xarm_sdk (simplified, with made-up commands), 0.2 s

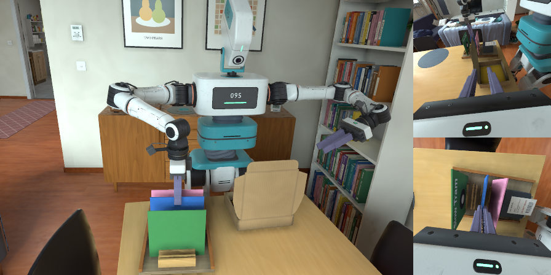R 478 -287 183, -4 1 -100, -99 12 4, 3. L 405 286 319, 0 -87 -50, -100 0 0, 30. Base. Camera 1330 -383 730, -92 20 -35, 20 98 3
right.set_servo_cartesian([478.1, -287.3, 183.4, 177.9, 0.1, -96.9])
right.set_gripper_position(20)
left.set_servo_cartesian([405.1, 286.3, 319.5, 179.8, -60.0, -90.0])
left.set_gripper_position(201)
base.move(0.0, 0.0, 0.0)

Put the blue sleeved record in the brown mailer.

right.set_servo_cartesian([478.1, -286.4, 196.4, 177.8, 0.1, -96.9])
right.set_gripper_position(0)
